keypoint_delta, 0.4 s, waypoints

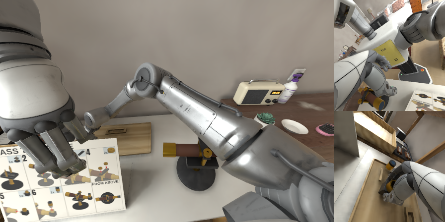R -424 544 373, 0 100 0, -99 0 17, 34, tips 15 27 133, 25 77 135, 7 78 134, -11 43 70. L -178 183 113, 0 100 0, -66 0 75, 59, tips 12 -14 134, 26 -89 135, 7 -89 135, -11 -44 72. Base. Head -21 39. Camera 586, 0 63 78, 100 0 0

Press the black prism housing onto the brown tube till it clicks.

R500506500483499502517499496t506545480i498476493m499478492r500500498 L500500500497500503503500497t500500500i500500500m500500500r501500500 B500500500 E500500
